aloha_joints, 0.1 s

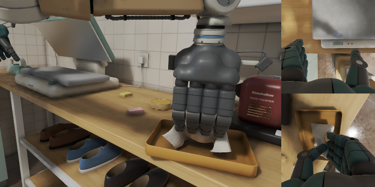R joints 32 65 42 -121 90 -55, 474 -739 946, 10 4 -99, -92 -37 -11, 0, tips 0 -16 178, 43 7 182, 14 7 182, -14 7 182, -43 7 182. L joints 1 78 129 66 -79 129, 441 406 1032, 41 0 -91, 0 -100 0, 156, tips 0 97 180, 43 -93 183, 14 -93 183, -14 -93 183, -43 -93 183. Torso joints 565. Camera 68 -901 1115, 74 63 -24, 65 -76 3
[0.022, 1.362, 2.257, 1.150, -1.383, 2.259, 1.00, 0.000, 0.097, 0.180, 0.043, -0.093, 0.183, 0.014, -0.093, 0.183, -0.014, -0.093, 0.183, -0.043, -0.093, 0.183, 0.550, 1.129, 0.726, -2.118, 1.579, -0.968, 0.00, 0.000, -0.016, 0.178, 0.043, 0.007, 0.182, 0.014, 0.007, 0.182, -0.014, 0.007, 0.182, -0.043, 0.007, 0.182, 0.565]

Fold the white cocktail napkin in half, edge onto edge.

[0.022, 1.362, 2.257, 1.150, -1.382, 2.259, 1.00, 0.000, 0.097, 0.180, 0.043, -0.093, 0.183, 0.014, -0.093, 0.183, -0.014, -0.093, 0.183, -0.043, -0.093, 0.183, 0.606, 1.148, 0.725, -2.182, 1.672, -0.964, 0.00, 0.000, -0.013, 0.177, 0.043, 0.005, 0.182, 0.014, 0.005, 0.182, -0.014, 0.005, 0.182, -0.043, 0.005, 0.182, 0.565]
